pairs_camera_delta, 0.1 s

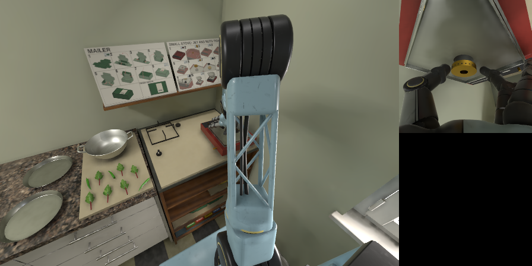R 197 -29 996, 17 37 91, -91 -29 29, 67, tips 0 -47 176, 30 124 157, 0 44 178, -30 121 160. Camera 724, 0 -78 -63

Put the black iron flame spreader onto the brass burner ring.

position x=-2 y=-3 z=-2 rotation rx=+0.0 ry=-0.2 rz=+0.2 grip=-3 thumb thumb_x=+0 thumb_y=+1 thumb_z=+0 index index_x=+0 index_y=+0 index_z=+0 middle middle_x=+0 middle_y=-2 middle_z=+0 ring ring_x=+0 ring_y=+5 ring_z=-4
